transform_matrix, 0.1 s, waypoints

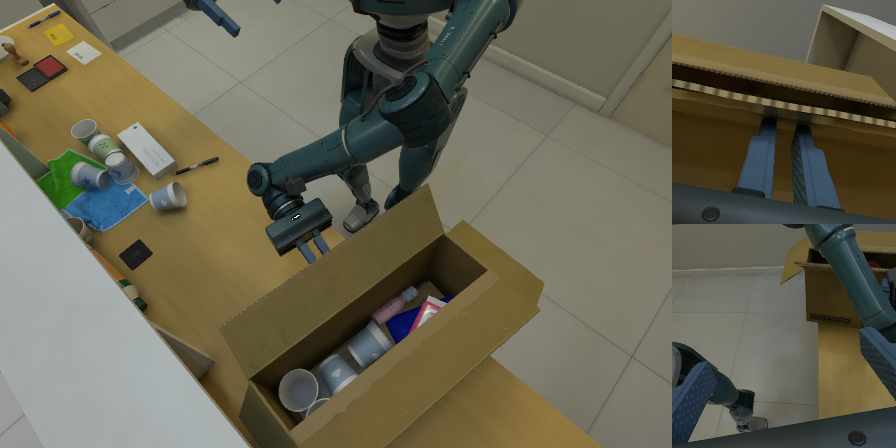R 365 -47 510, -14 83 -53, 97 21 8, 110. L 566 299 280, 22 96 -18, 97 -23 0, 13. Camera 722 512 907, -32 -37 -87, -69 73 -6
right matrix: -0.182 0.974 -0.137 0.365 0.508 0.213 0.835 -0.047 0.842 0.082 -0.533 0.510; gripper: 0.110
left matrix: 0.040 0.974 0.223 0.566 0.172 -0.227 0.959 0.299 0.984 0.000 -0.177 0.280; gripper: 0.013

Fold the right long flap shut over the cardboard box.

right matrix: -0.183 0.974 -0.137 0.365 0.509 0.213 0.834 -0.046 0.841 0.083 -0.534 0.510
left matrix: 0.049 0.984 0.169 0.570 0.291 -0.176 0.941 0.341 0.956 0.003 -0.295 0.308
